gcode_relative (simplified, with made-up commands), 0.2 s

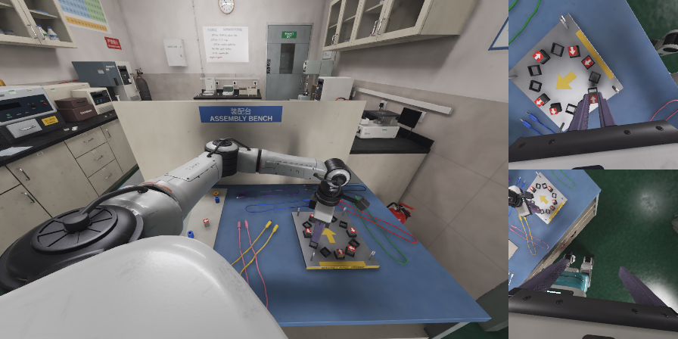R 335 -163 524, 0 0 -100, 0 -100 0, 128. L 518 248 72, 1 0 -100, -91 -42 0, 19. Base. Head 54 32. Camera 123 72 574, 50 68 -53, 81 -59 0

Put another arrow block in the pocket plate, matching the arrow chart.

T2 G91 G1 X0.1 Y-0.2 Z-1.8 A0.0 B0.0 C0.0 S0.0
